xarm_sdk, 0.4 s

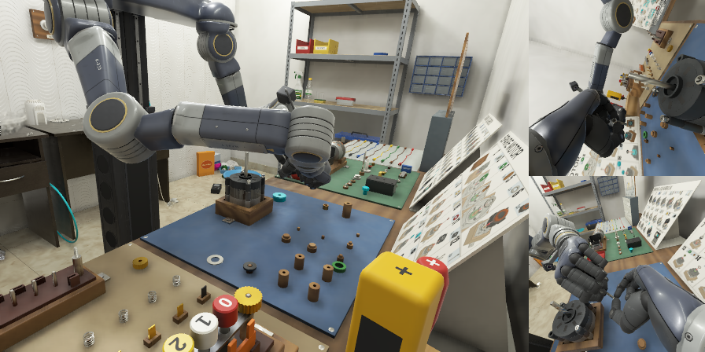R 487 -10 127, -69 29 -67, 39 92 0, 0, tips 18 36 107, 19 52 108, 6 44 65, -10 41 58, -22 41 53. L 477 -6 145, 65 -36 -67, 2 89 -46, 0, tips 17 -37 106, 19 -53 108, 7 -44 69, -10 -42 61, -21 -40 55. Base. Camera 764 -585 332, -49 82 -32, 85 53 6
right.set_servo_cartesian([486.9, -10.1, 126.8, -180.0, -48.1, 157.2])
right.set_gripper_position(0)
right.move_thumb(17.6, 36.4, 106.7)
right.move_index(19.2, 51.6, 108.4)
right.move_middle(6.4, 43.8, 65.3)
right.move_ring(-10.2, 41.3, 57.9)
right.move_little(-21.7, 40.8, 53.0)
left.set_servo_cartesian([477.3, -5.5, 145.4, -145.8, 35.4, -159.6])
left.set_gripper_position(0)
left.move_thumb(17.3, -36.7, 106.2)
left.move_index(18.9, -52.9, 108.3)
left.move_middle(6.7, -43.8, 68.7)
left.move_ring(-10.0, -41.5, 60.7)
left.move_little(-21.4, -40.3, 55.0)
base.move(0.0, 0.0, 0.0)

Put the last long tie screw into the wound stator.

right.set_servo_cartesian([486.9, -10.1, 126.9, -180.0, -48.1, 157.2])
right.set_gripper_position(100)
right.move_thumb(17.6, 28.3, 107.6)
right.move_index(18.1, 64.5, 108.2)
right.move_middle(6.5, 43.9, 67.3)
right.move_ring(-10.3, 39.3, 60.9)
right.move_little(-21.7, 40.8, 56.1)
left.set_servo_cartesian([477.2, -5.4, 145.4, -145.8, 35.4, -159.6])
left.move_thumb(17.5, -38.6, 105.4)
left.move_index(18.7, -50.5, 107.2)
left.move_middle(6.6, -43.8, 68.6)
left.move_ring(-10.2, -41.6, 60.6)
left.move_little(-21.1, -40.3, 54.9)
base.move(0.1, 0.1, 0.0)
